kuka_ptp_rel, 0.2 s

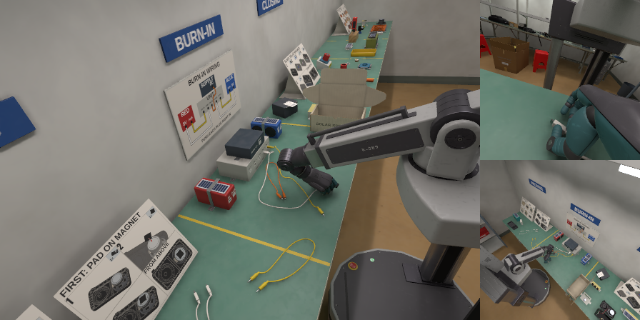R joints 14 64 31 -15 -107 -165, 348 -158 6, -19 -36 -91, -94 34 6, 8, tips 18 29 104, 18 67 105, 6 36 87, -8 32 79, -18 32 70. Torso joints 702. Base. Camera 375 702 785, 29 -76 -58, -96 -25 -15

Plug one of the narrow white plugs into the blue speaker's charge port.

PTP_REL {A1 0.83, A2 0.35, A3 3.6, A4 1.71, A5 0.14, A6 2.77}
